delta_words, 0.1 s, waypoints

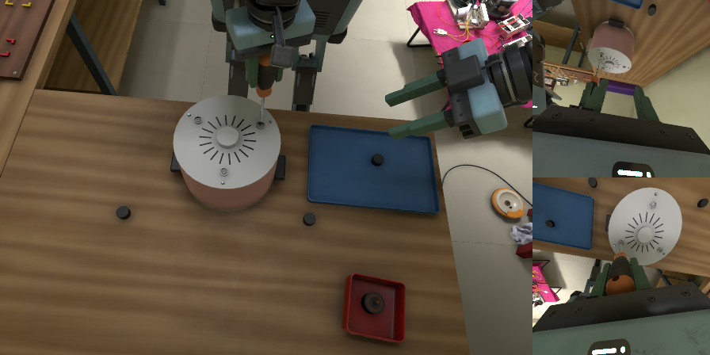R 29 447 373, 0 100 -1, -94 0 -35, 32. L 217 406 279, -71 71 3, -6 -1 -100, 46. Base. Camera 730, 6 92 40, 100 -7 0

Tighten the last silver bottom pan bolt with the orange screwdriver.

R right 1 down 3 cw 28 close 32 L right 0 tipaway 0 B500500500
